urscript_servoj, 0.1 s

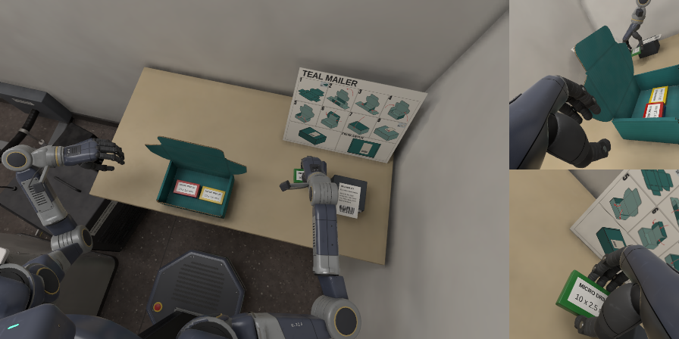R joints 65 74 -85 77 72 -52 1, 591 -366 944, 3 0 -100, 98 18 3, 47, tips 15 12 124, 21 75 126, 4 75 125, -12 75 121, -27 71 109. L joints 45 34 -11 94 83 -108 -46, 449 242 1042, 12 -51 -85, -50 71 -49, 35, tips 15 -21 124, 21 -72 125, 4 -72 125, -13 -73 122, -27 -75 109. Torso joints 603. Base. Camera 263 -257 1883, 31 7 -95, 23 -97 0
servoj([1.1340, 1.2847, -1.4816, 1.3477, 1.2566, -0.9146, 0.0180]) # right
rq_move(129) # right
set_thumb([0.015, 0.012, 0.124]) # right
set_index([0.021, 0.075, 0.126]) # right
set_middle([0.004, 0.075, 0.125]) # right
set_ring([-0.012, 0.075, 0.121]) # right
set_little([-0.027, 0.071, 0.109]) # right
servoj([0.7894, 0.5877, -0.1899, 1.6488, 1.4406, -1.8825, -0.7947]) # left
rq_move(161) # left
set_thumb([0.015, -0.021, 0.124]) # left
set_index([0.021, -0.072, 0.125]) # left
set_middle([0.004, -0.072, 0.125]) # left
set_ring([-0.013, -0.073, 0.122]) # left
set_little([-0.027, -0.075, 0.109]) # left
set_torso([0.603])
set_base([0.000, 0.000, 0.0000])

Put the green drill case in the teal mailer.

servoj([1.1308, 1.3002, -1.4715, 1.3496, 1.2701, -0.9304, 0.0202]) # right
rq_move(169) # right
set_thumb([0.015, 0.028, 0.122]) # right
set_index([0.021, 0.066, 0.124]) # right
set_middle([0.004, 0.070, 0.124]) # right
set_ring([-0.012, 0.073, 0.122]) # right
set_little([-0.028, 0.071, 0.109]) # right
servoj([0.7887, 0.5885, -0.1902, 1.6480, 1.4402, -1.8819, -0.7942]) # left
rq_move(160) # left
set_thumb([0.015, -0.022, 0.124]) # left
set_middle([0.004, -0.071, 0.124]) # left
set_ring([-0.013, -0.072, 0.122]) # left
set_little([-0.027, -0.074, 0.109]) # left
set_base([0.000, 0.000, -0.0001])
